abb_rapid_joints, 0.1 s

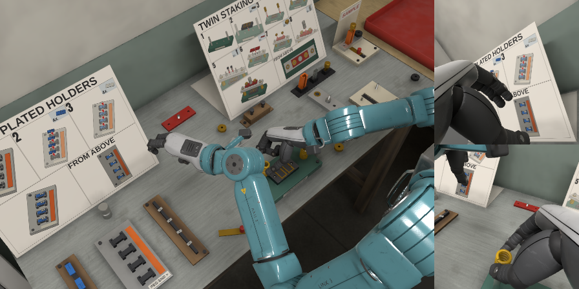R joints 41 -1 -69 99 4 -75 87, 411 168 130, -1 53 -85, 100 1 -1, 7, tips 16 32 124, 15 62 125, 7 45 63. L joints 16 24 -13 113 -20 -65 59, 563 331 170, 54 10 -84, -70 -51 -50, 49, tips 15 -15 124, 21 -79 125, 4 -79 125. Torso joints 351. Base. Camera 29 614 1006, 46 -37 -81, -64 -77 -2
T_ROB_R: MoveAbsJ [41.3,-1.0,-68.8,99.0,4.5,-74.7,87.2], vmax, fine, tool0;
T_ROB_R: g_MoveTo 6.8;
T_ROB_R: Set_thumb [15.8,31.8,123.8];
T_ROB_R: Set_index [15.3,62.4,124.8];
T_ROB_R: Set_middle [6.8,44.8,62.8];
T_ROB_L: MoveAbsJ [15.6,24.3,-12.6,112.7,-19.6,-65.1,59.5], vmax, fine, tool0;
T_ROB_L: g_MoveTo 49.4;
T_ROB_L: Set_thumb [14.9,-14.8,124.3];
T_ROB_L: Set_index [20.7,-79.5,125.5];
T_ROB_L: Set_middle [4.5,-79.0,125.3];
Set_torso [351.4];
Set_base [0.0,0.0,0.0];

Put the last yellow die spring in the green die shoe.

T_ROB_R: MoveAbsJ [41.1,-1.0,-68.9,98.5,4.2,-74.1,87.2], vmax, fine, tool0;
T_ROB_R: g_MoveTo 0.0;
T_ROB_R: Set_thumb [16.4,44.1,120.1];
T_ROB_R: Set_index [17.3,49.2,120.7];
T_ROB_R: Set_middle [6.8,44.8,62.7];
T_ROB_L: g_MoveTo 49.9;
T_ROB_L: Set_thumb [15.0,-14.5,124.3];
T_ROB_L: Set_index [20.7,-79.7,125.5];
T_ROB_L: Set_middle [4.5,-79.1,125.3];
Set_base [0.1,-0.1,0.0];
